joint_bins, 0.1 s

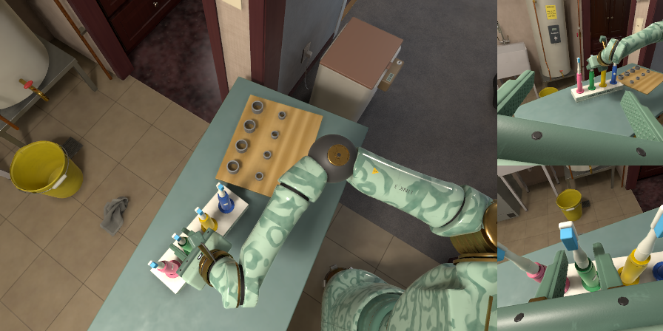R joints 108 24 -105 90 76 -102 -47, 673 -179 1033, 72 -38 -58, -47 -88 0, 33. L joints 16 62 24 136 -89 54 -42, 427 233 1208, 60 -79 -7, -78 -57 -28, 110. Torso joints 290. Base. Camera 487 -94 1781, 7 -35 -93, -99 -11 -3

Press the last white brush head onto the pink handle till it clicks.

130 128 128 133 132 123 132 77 128 128 128 128 128 128 128 255 128 128 128 128
